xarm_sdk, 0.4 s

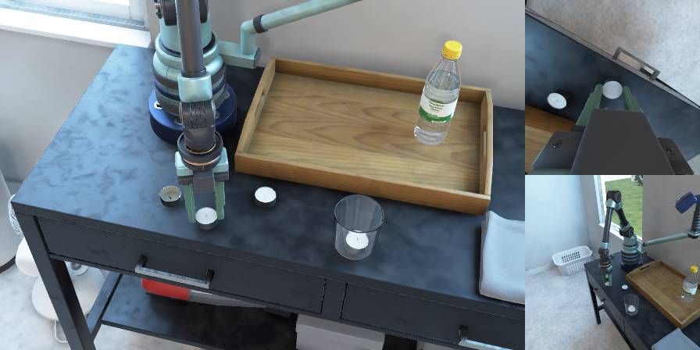R 256 109 788, 0 0 -100, 39 -92 0, 37. Camera 946 378 1673, -66 -16 -73, -25 97 1
arm.set_servo_cartesian([256.3, 109.2, 787.6, -180.0, -0.3, 23.0])
arm.set_gripper_position(389)

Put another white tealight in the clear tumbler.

arm.set_servo_cartesian([255.7, 122.8, 853.3, -180.0, -0.5, 25.4])
arm.set_gripper_position(327)
